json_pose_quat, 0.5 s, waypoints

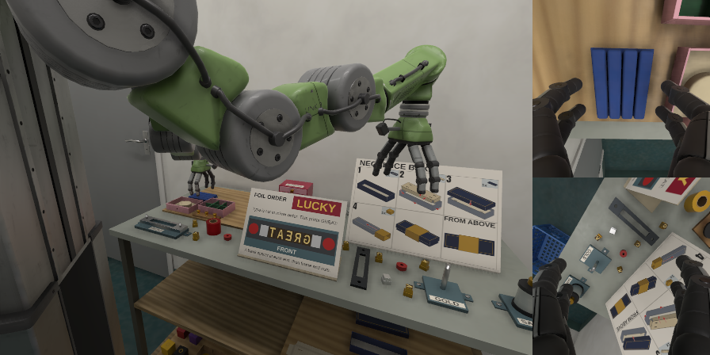R 635 36 279, 0 0 -100, 0 100 0, 126, tips 18 -74 147, 18 74 147, -18 74 147, -18 -74 147. L 172 740 56, 0 0 -100, -65 -76 0, 94, tips 18 55 147, 18 -55 147, -18 -55 147, -18 54 147. Base. Camera 142 -448 456, 27 92 -28, 96 -28 1
{"right": {"position": [0.635, 0.036, 0.279], "rotation": [0.001, 0.000, -1.000, 0.001], "gripper": 0.126, "thumb": [0.018, -0.074, 0.147], "index": [0.018, 0.074, 0.147], "middle": [-0.018, 0.074, 0.147], "ring": [-0.018, -0.074, 0.147]}, "left": {"position": [0.172, 0.740, 0.056], "rotation": [0.001, 0.939, -0.344, 0.001], "gripper": 0.094, "thumb": [0.018, 0.055, 0.147], "index": [0.018, -0.055, 0.147], "middle": [-0.018, -0.055, 0.147], "ring": [-0.018, 0.054, 0.147]}, "base": [0.000, 0.000, 0.000]}

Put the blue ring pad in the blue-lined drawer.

{"right": {"position": [0.636, 0.036, 0.279], "rotation": [0.000, 0.000, -1.000, 0.001]}, "left": {"position": [0.171, 0.741, 0.027], "rotation": [0.001, 0.939, -0.343, 0.001], "gripper": 0.081, "thumb": [0.018, 0.046, 0.147], "index": [0.018, -0.047, 0.147], "middle": [-0.018, -0.047, 0.147], "ring": [-0.018, 0.047, 0.147]}}
